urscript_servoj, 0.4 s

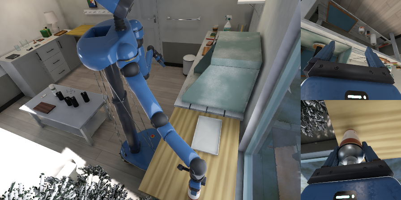R joints 58 51 42 0 -93 -38, 414 -742 1019, 0 1 -100, 34 94 1, 67. L joints 76 1 120 35 -108 -61, 289 540 1051, 57 0 -82, 0 100 0, 94. Torso joints 801. Base. Camera 296 -1112 1993, -10 74 -66, 99 3 -12
servoj([1.0069, 0.8874, 0.7330, 0.0011, -1.6263, -0.6561]) # right
rq_move(72) # right
servoj([1.3253, 0.0201, 2.0898, 0.6158, -1.8823, -1.0621]) # left
rq_move(0) # left
set_torso([0.801])
set_base([0.000, 0.000, 0.0000])

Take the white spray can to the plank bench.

servoj([1.0062, 0.9089, 0.9317, 0.0008, -1.8465, -0.6553]) # right
rq_move(99) # right
servoj([1.3258, 0.0201, 2.0884, 0.6160, -1.8815, -1.0633]) # left
set_base([0.000, 0.000, -0.0002])
